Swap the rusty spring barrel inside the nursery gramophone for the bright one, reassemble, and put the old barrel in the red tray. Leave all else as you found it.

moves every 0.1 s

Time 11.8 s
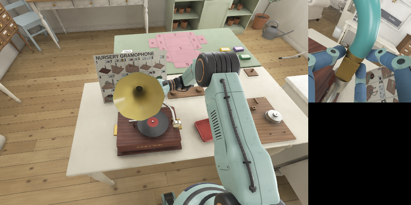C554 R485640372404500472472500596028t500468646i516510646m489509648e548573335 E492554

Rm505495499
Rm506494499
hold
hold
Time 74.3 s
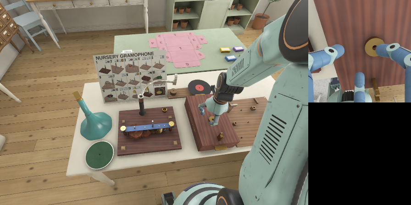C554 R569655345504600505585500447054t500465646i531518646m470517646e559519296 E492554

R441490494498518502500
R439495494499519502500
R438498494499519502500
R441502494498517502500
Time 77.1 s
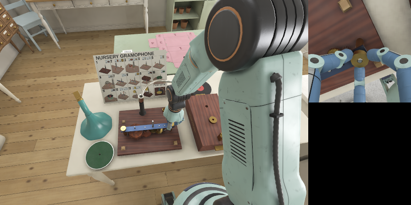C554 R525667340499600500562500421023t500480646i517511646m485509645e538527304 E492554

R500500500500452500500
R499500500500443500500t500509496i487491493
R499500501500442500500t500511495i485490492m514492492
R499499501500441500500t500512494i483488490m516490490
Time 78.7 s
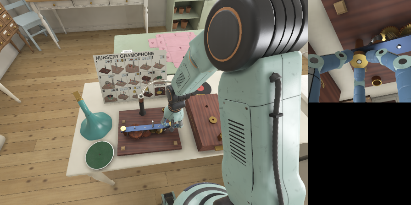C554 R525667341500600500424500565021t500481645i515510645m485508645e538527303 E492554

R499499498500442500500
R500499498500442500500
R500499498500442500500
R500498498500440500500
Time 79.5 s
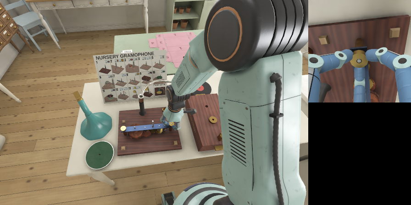C554 R525667340500600500460500408021t500480645i517509645m486508645e538527303 E492554

R500499500500445500500
R500499500500466500500
R501499500500488500500
Rt500511495i486490491m513492492
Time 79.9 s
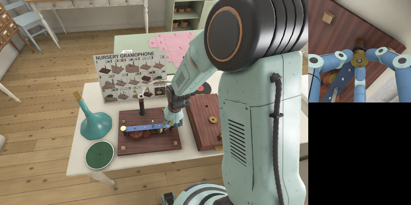C554 R525667340500600500512500401021t500480645i517509645m486509645e538527303 E492554

Rt500509496i488491493m511493494
Rt500508497i490493495m509494495
R500499501500501500500t500503499i497497499m504498499
R500499501500502500500t500499500i501500500m500501500
R500499500500505500500t500497500i503501500m498502500
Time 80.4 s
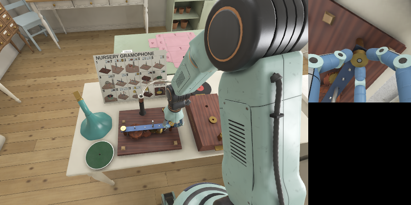C554 R525667340500600500510500400024t500479646i519510646m485510646e538527303 E492554

R500500500500510500500t500496499i503502499m497501499
R500500500500529500500
R500500500500548500500t500499500i501501500
R500500500500557500500t500501500
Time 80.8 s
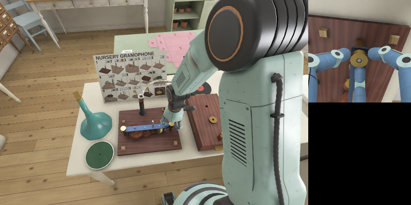C554 R525667340500600500459500409030t500476645i521511645m483511645e538527303 E492554

R500500500500559500500t500500501i501501501m496502501
R500500500500560500500t500498501i502502501m495502501
R500500500500559500500
R500500500500560500500t500498501m497501501
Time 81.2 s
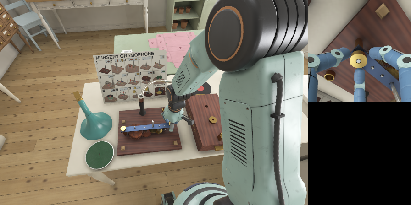C554 R525667340499600500403500475035t500474646i522513646m478512646e538527303 E492554

R500500500500559500500m498501501
R500500500499559500500
R500500500499559500500
R500500500500559499500
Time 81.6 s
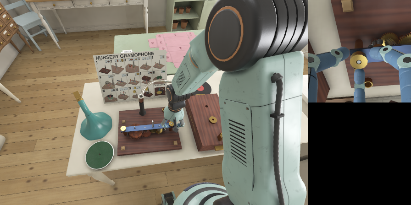C554 R525667340500600500419500559037t500474647i523513646m477513646e538527303 E492554

R500500500500559499500
R500500500500559500500
R500500500500560500500
R500500500500559500500
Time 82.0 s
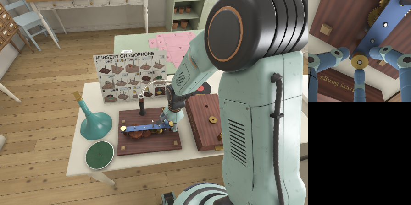C554 R525667340500600500484500599037t500474647i523513646m477513646e538527303 E492554

R500500500500559500500
R500500500500559500500
R500500500500558500500
R500500500500559500500
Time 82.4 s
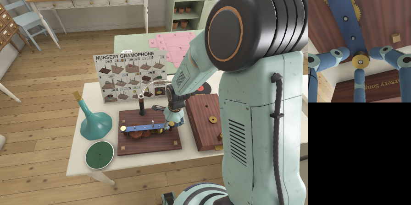C554 R525667340499600500574501567037t500474647i523513646m477513646e538527303 E492554

R500500500500559499500
R500500500500559499500
R500500500500559500500
R500500500501559500500
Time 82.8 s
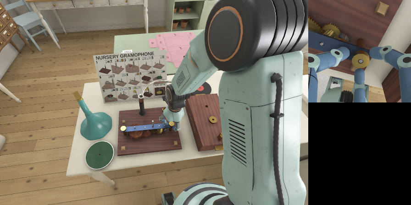C554 R525667340499600500599500484037t500474647i523513646m477513646e538527303 E492554

R500500500500559499500
R500500500500559500500
R500500500500555500500
R500500500500534500500
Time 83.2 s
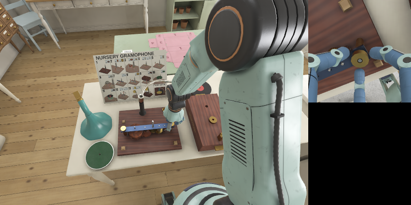C554 R525667340499600500555500417037t500474647i523513646m477513646e538527303 E492554

hold
hold
hold
Rt500505500i496498500m504498500
R500500500500498500500
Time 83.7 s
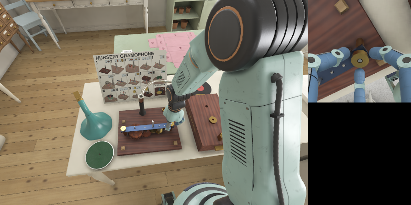C554 R525667340499600500552500415033t500476647i521512647m478512646e538527303 E492554

R500500500500497500500t500505500i496498500m504498500
R500500500500497500500t500505500i496498500m504498500
R500499500500496500500i496498500m504498500
R500499500500491500500t500506498i493496497m507496497
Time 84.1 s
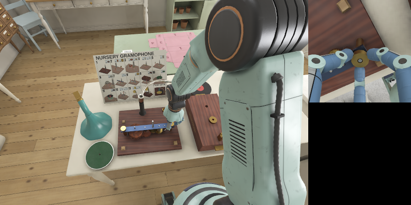C554 R525667341499600500558500418024t500480647i518511647m483510646e538527303 E492554

R500500500500472500500t500511494i486492492m513493493
R500500500500452500500t500514492i482488489m517491490
R500500500500443500500t500512494i485489491m514493492
R500499500500441500500t500512494i484488490m516492491
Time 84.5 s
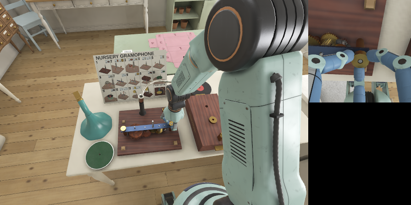C554 R525667340500600500597500476021t500482646i516511646m484508645e538527303 E492554

R500499500500442500500t500514493i482487488m518492490
R500499500500441501500i481486488
R499499500500441501500i482486488
R499499500500442500500
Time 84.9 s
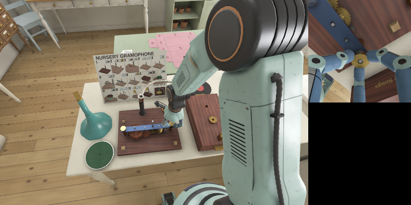C554 R525667340500600500580500559020t500483645i516511646m484508645e538527303 E492554

R499499500500441500500
R499499500500441500500
R499499500500441500500
R498499500500441501500
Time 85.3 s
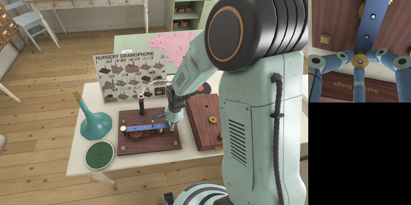C554 R525667340500600500504500600020t500482645i516511646m484508645e537527303 E492554

R498499500500441501500
R498499500500442500500i483485488m520493489
R498499499500441500500
R498499499500440500500
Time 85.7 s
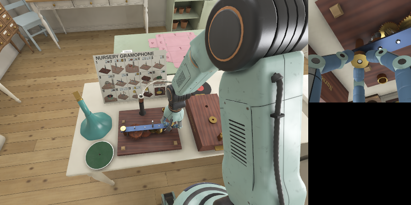C554 R525667341500600500425499566020t500482646i515510645m484508645e538527303 E492554

R499499499500441500500
R499499498500442500500
R499499498499441500500i484485489m520494490
R499499498499441500500
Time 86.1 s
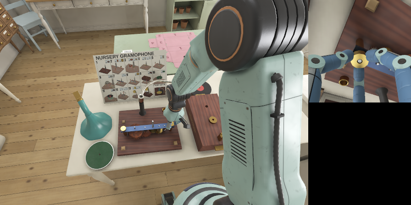C554 R525667341500600500401500484020t500482646i516509645m484508645e538527303 E492554

R499499498500440500500
R499499498500442500500
R500499498500442500500
R500499498500441500500t500516492i482487488m518495491
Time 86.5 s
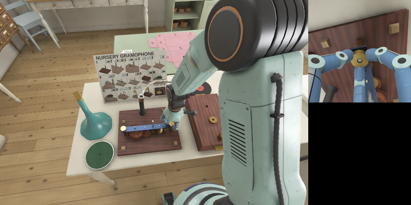C554 R525667341500600500450500413020t500481646i517509646m485508645e538527303 E492554

R501499498500440500500
R501499499500445500500
R501499499500466500500
R501499499500488500500i481487488m517493491
